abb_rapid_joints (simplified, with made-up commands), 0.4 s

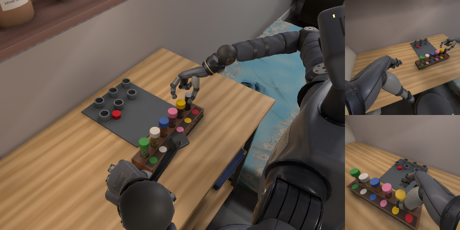R joints 58 73 -71 119 69 -37 56, 497 -202 145, -3 53 -85, 100 8 1, 44, tips 15 17 124, 24 75 125, 6 77 125, -10 41 66, -22 39 60. L joints 2 73 44 132 110 -92 50, 334 285 363, -12 -50 -86, -99 10 8, 96, tips 15 12 123, 21 -106 124, 4 -106 125, -13 -107 122, -28 -104 102. Torso joints 689. Base. Camera 145 569 907, 32 -63 -71, -87 -50 5
T_ROB_R: MoveAbsJ [58.3,72.6,-70.9,119.4,68.9,-37.1,55.9], v10, fine, tool0;
T_ROB_R: g_MoveTo 44.3;
T_ROB_R: Set_thumb [14.8,16.9,124.4];
T_ROB_R: Set_index [24.1,75.0,125.3];
T_ROB_R: Set_middle [6.4,77.3,125.4];
T_ROB_R: Set_ring [-9.8,40.6,65.7];
T_ROB_R: Set_little [-21.7,38.8,59.8];
T_ROB_L: MoveAbsJ [2.2,73.4,43.6,132.4,109.6,-91.7,49.9], v10, fine, tool0;
T_ROB_L: g_MoveTo 96.0;
T_ROB_L: Set_thumb [15.0,12.0,123.1];
T_ROB_L: Set_index [21.1,-105.7,124.2];
T_ROB_L: Set_middle [4.0,-106.2,125.3];
T_ROB_L: Set_ring [-12.6,-106.9,121.5];
T_ROB_L: Set_little [-28.2,-104.4,102.2];
Set_torso [689.1];
Set_base [0.0,0.0,0.0];

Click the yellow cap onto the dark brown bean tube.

T_ROB_R: MoveAbsJ [56.0,71.4,-71.8,117.6,66.5,-34.9,56.0], v60, fine, tool0;
T_ROB_R: g_MoveTo 30.6;
T_ROB_R: Set_thumb [14.8,23.2,124.4];
T_ROB_R: Set_index [24.1,66.8,125.3];
T_ROB_R: Set_middle [6.3,69.0,125.4];
T_ROB_R: Set_ring [-9.8,40.7,65.5];
T_ROB_R: Set_little [-21.2,39.2,59.5];
T_ROB_L: MoveAbsJ [2.1,73.2,43.6,132.4,109.5,-91.7,49.8], v10, fine, tool0;
